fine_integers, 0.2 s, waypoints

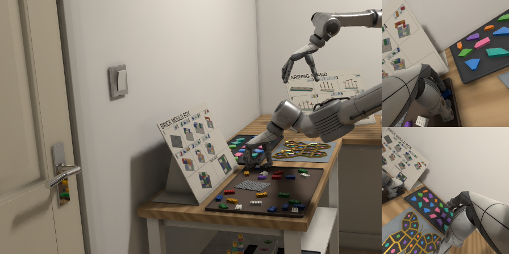R 526 -422 296, 0 0 -100, 100 0 0, 104, tips 9 -10 133, 25 112 135, 7 113 135, -11 113 131. L 678 -144 9, 0 0 -100, -100 -8 0, 14, tips 16 -29 122, 18 -71 124, 7 -47 80, -10 -44 71. Camera 469 1637 528, 24 -95 -19, -97 -23 -6
52587,-42162,29647,-22194,-22206,25,10370,876,-997,13307,2488,11225,13492,651,11269,13534,-1137,11309,13134,67805,-14400,861,23026,-21348,5,1380,1614,-2919,12244,1765,-7150,12368,698,-4688,8032,-1040,-4357,7137

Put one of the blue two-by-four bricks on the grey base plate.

52580,-42135,29661,-22199,-22226,24,10370,877,-993,13308,2491,11222,13493,654,11266,13535,-1140,11305,13136,67820,-14442,547,23022,-21361,41,1332,1607,-2922,12249,1717,-7156,12366,690,-4768,8054,-1037,-4350,7136
